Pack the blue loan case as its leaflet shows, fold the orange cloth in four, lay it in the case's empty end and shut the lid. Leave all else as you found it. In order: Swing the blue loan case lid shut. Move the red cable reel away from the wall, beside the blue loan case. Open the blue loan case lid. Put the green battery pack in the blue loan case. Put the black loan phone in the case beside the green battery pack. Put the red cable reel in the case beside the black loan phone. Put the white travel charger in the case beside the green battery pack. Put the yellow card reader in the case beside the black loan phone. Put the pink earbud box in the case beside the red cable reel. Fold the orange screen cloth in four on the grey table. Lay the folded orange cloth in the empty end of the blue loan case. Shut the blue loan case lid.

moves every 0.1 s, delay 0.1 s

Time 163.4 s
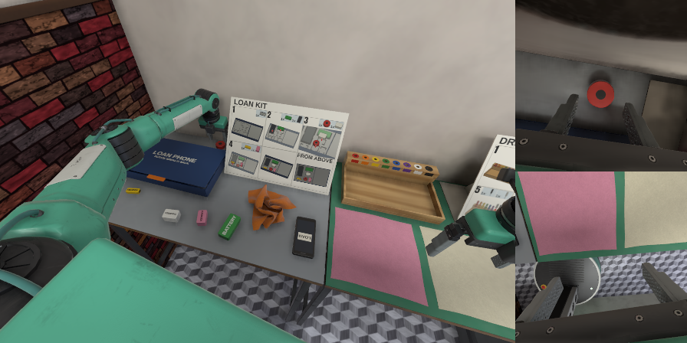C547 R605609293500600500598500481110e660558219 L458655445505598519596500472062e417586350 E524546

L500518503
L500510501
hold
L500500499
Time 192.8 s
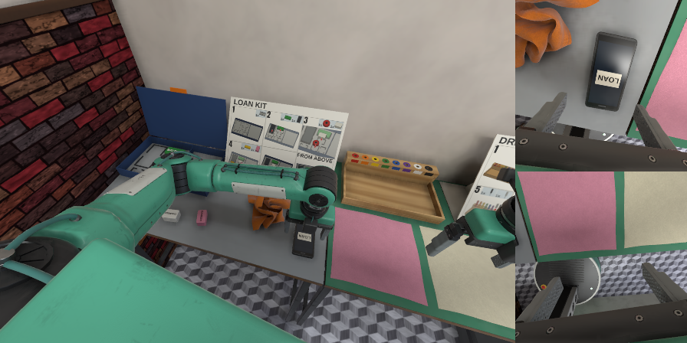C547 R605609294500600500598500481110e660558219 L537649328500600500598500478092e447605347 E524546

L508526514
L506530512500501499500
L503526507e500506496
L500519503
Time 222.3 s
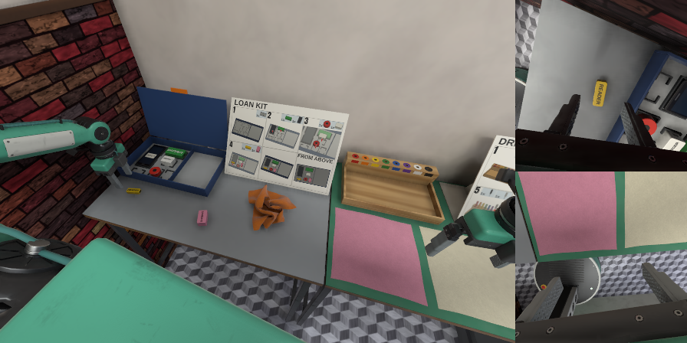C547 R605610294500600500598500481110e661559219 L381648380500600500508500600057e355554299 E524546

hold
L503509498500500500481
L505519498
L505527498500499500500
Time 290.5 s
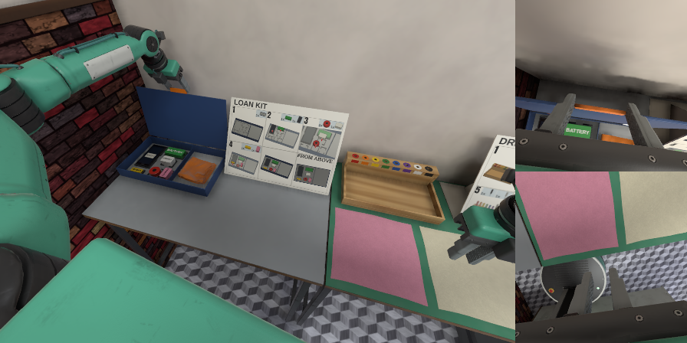C547 R604609293500600500596500471022e661557220 L426596450515587548596500471069e384550337 E524546

L496497486
L492496475e482498484
L489497464e475499477
L486499456
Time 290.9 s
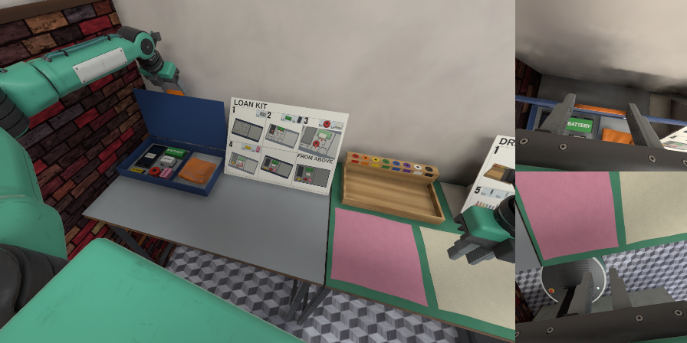C547 R604609293500600500596500471022e660557220 L424595441514586549596500472070e376551330 E524546

L485503451
L484508450
L484513450
L484518451
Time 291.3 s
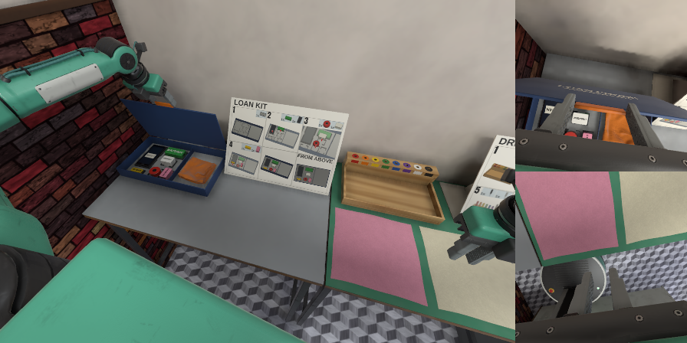C547 R604609293500600500596500471022e661557220 L419598423514586549596500472070e366553318 E524546

L485522453
L485527455
L486532458
L487536461e488507468
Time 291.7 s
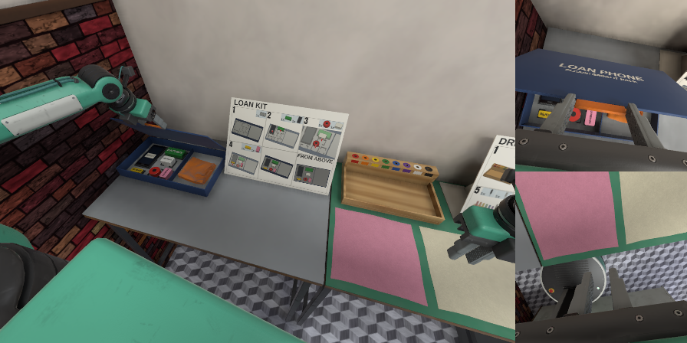C547 R604609294500600500596500471022e661557220 L412610402514586548596500471070e354558298 E524546

L488540465e491508472
L490543469
L491546473
L492545478
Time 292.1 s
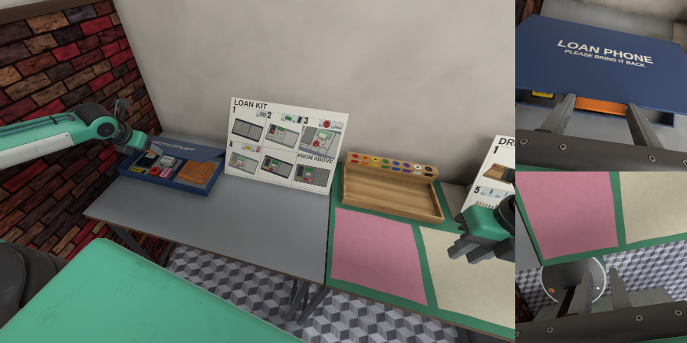C546 R604609294500600500596500471022e661557220 L409626391515586549596500471070e351560289 E524546

L494541484
L495536488
L496531492
L497524494
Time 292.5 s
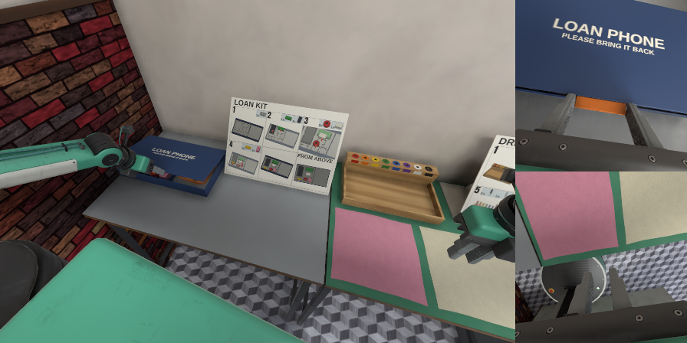C547 R604609294500600500596500471022e661557220 L407644385515586548596499471070e351559288 E524546

L498518496
L498513496
L498511497
L498510497
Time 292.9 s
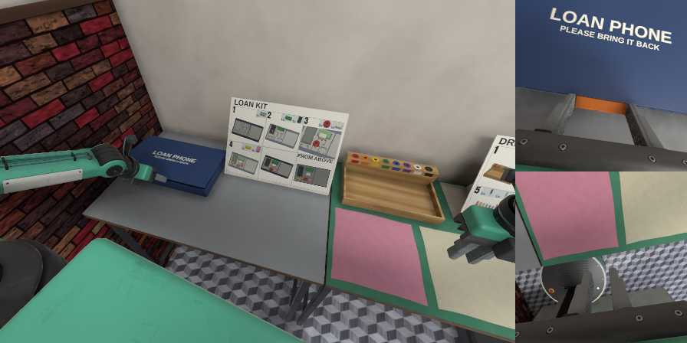C547 R604609294500600500596500471022e661557220 L407650384515586549596499471070e351559290 E524546

L498511497
L498510497
hold
hold
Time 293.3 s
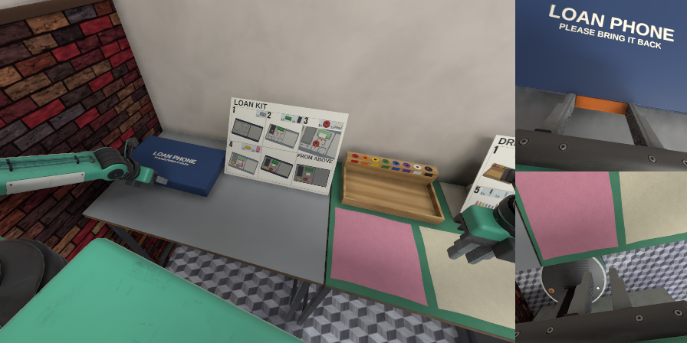C546 R604609294500600500596500471022e660558220 L407652384515586549596500471070e352559292 E524546

L499499499500500500500
hold
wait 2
L500499499
hold
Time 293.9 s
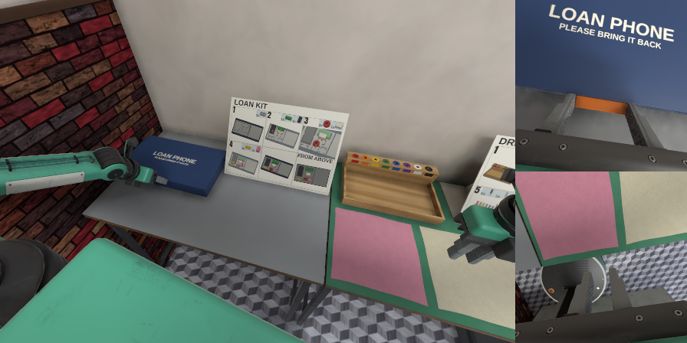C547 R604609294500600500596500471022e661557220 L407652384515586549596500471070e352559291 E524546

hold
hold
L500499499500500500520
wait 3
L500497498
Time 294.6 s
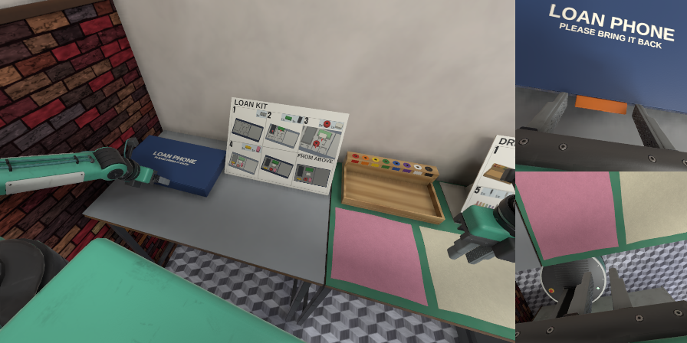C547 R604609294500600500596500471022e661557220 L407652384515586549596499471090e352559291 E524546

L498493493499499501500
L496486488
L495475484
L495466483
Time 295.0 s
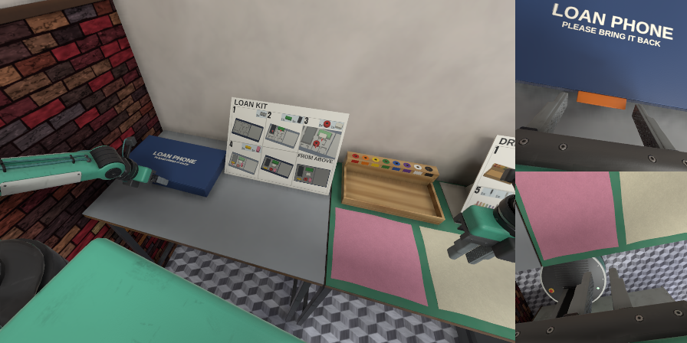C547 R604609294500600500596500471022e661557220 L406649382514587548596500472090e351559288 E524546

L495460483
L496459483e494501469
L497462485e495503472
L497467487
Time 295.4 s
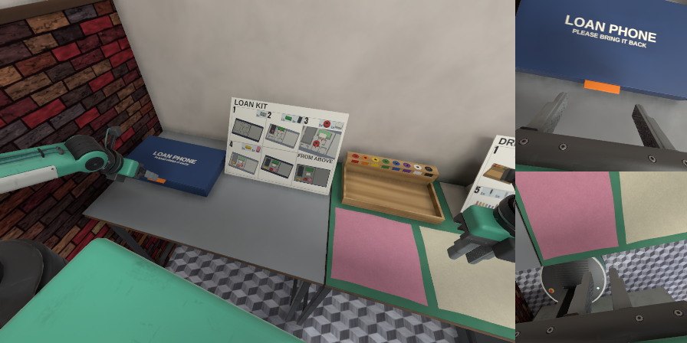C547 R604609294500600500596500471022e661557220 L404634375514586548596500472090e348558274 E524546

L497475491
L498483493
L499491496
hold
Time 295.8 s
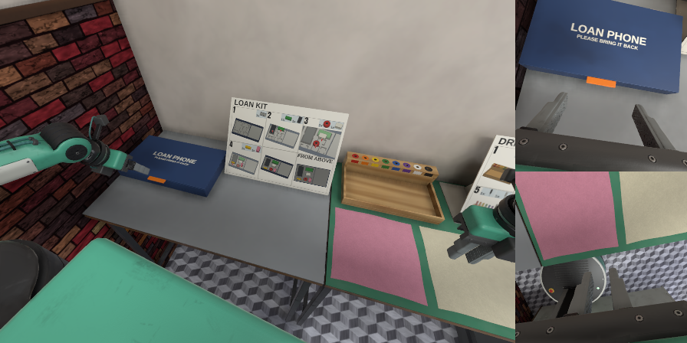C546 R604609294500600500596500471022e661558221 L403623371514586548596500472090e347559267 E524546

hold
hold
hold
hold
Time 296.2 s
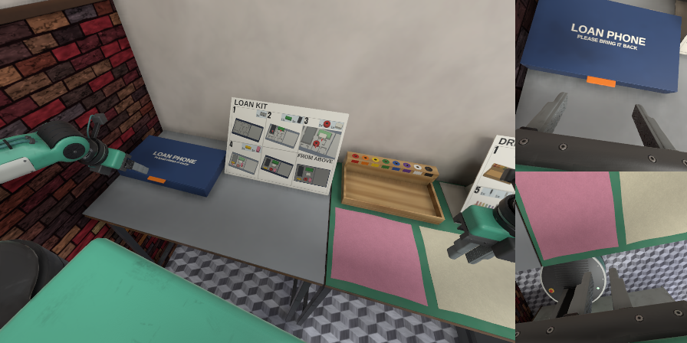C547 R604609294500600500596500471022e661558220 L403622371514587548596500472090e347559267 E524546

hold
hold
hold
hold
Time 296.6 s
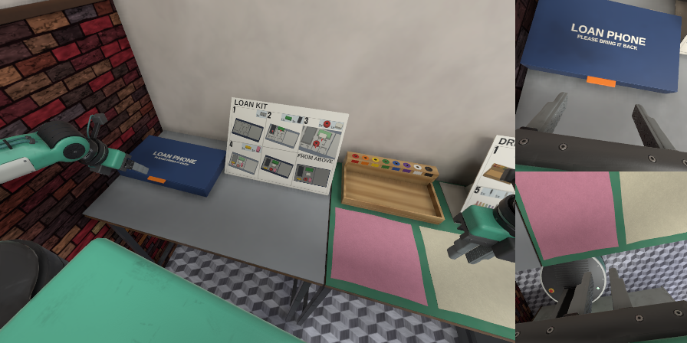C547 R604609294500600500596500471022e661558220 L403622371514587548596500472090e347559267 E524546

done
